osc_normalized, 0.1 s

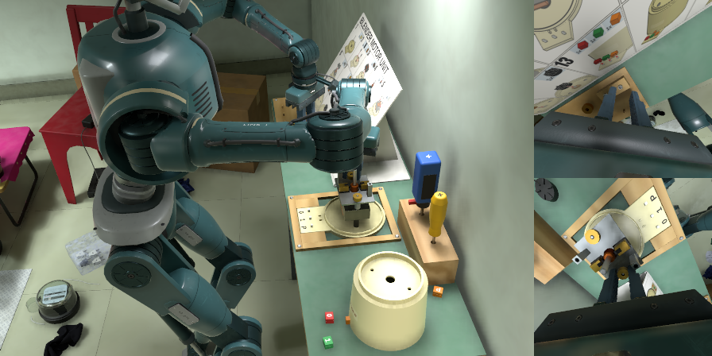R 436 -36 907, 1 0 -100, -91 41 0, 19. L 373 267 852, 0 1 -100, -72 -69 -1, 25. Base. Camera 217 -1039 1734, 2 78 -63, 99 -8 -7

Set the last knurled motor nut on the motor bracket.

[0.000, 0.000, 0.000, 0.000, 0.002, -0.317, 1.00, 0.000, 0.000, 0.000, 0.000, 0.000, 0.000, 0.55, 0.000, 0.000, 0.000]
